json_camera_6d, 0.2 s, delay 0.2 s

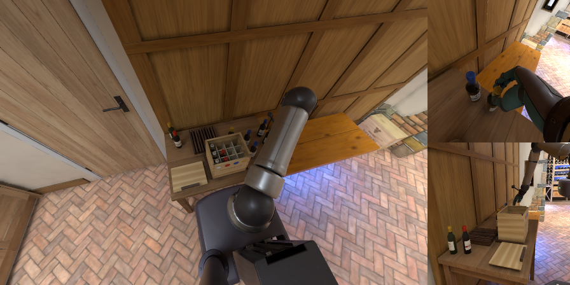R 411 -91 1040, -20 20 96, 87 -41 27, 15, tips 15 31 124, 25 60 125, 6 62 125, -9 40 60, -21 40 54. Base. Camera 991, 0 -55 -84
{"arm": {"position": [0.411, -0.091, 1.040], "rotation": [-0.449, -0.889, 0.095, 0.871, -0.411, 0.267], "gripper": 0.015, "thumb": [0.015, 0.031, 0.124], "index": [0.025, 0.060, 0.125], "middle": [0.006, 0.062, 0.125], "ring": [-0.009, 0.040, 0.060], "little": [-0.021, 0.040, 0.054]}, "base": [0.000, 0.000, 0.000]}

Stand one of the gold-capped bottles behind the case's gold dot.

{"arm": {"position": [0.395, -0.115, 0.989], "rotation": [-0.412, -0.905, 0.109, 0.892, -0.376, 0.252], "gripper": 0.000, "thumb": [0.018, 0.059, 0.112], "index": [0.022, 0.046, 0.119], "middle": [0.005, 0.049, 0.119], "ring": [-0.009, 0.041, 0.057], "little": [-0.021, 0.041, 0.052]}, "base": [0.000, 0.000, 0.000]}
